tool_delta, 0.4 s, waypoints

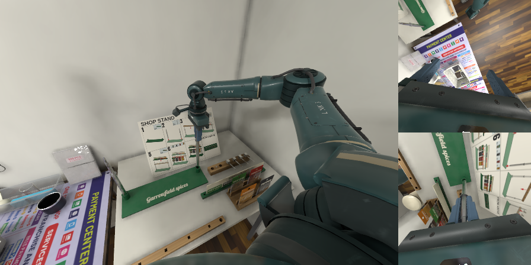R -5 362 474, 0 100 1, -42 0 91, 12. L -436 52 -17, 0 100 -1, -21 -1 -98, 110. Base. Head -35 35. Camera 605, 0 58 81, 100 0 0

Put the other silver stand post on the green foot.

R501499510501501499488 L501500500500500500500 B501500500 E501500
